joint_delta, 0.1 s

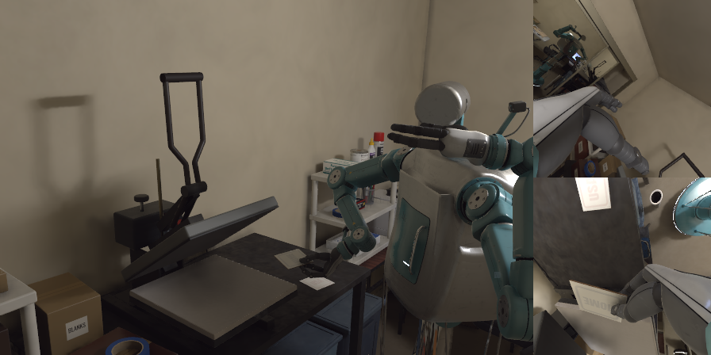R joints 57 53 -121 131 -16 -89 -62, 357 -274 188, 98 -19 -1, -1 0 -100, 0, tips 15 37 125, 21 50 126, 4 53 125. L joints 32 60 56 143 84 -87 121, 271 334 745, 64 -76 12, -76 -65 -3, 96, tips 15 12 123, 21 -106 124, 4 -106 125. Torso joints 676. Camera 641 1216 880, -10 -96 -25, -99 10 1

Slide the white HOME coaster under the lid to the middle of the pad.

R539496523540540497453500t501510497i500496499m500500499 L499499499498499500498500
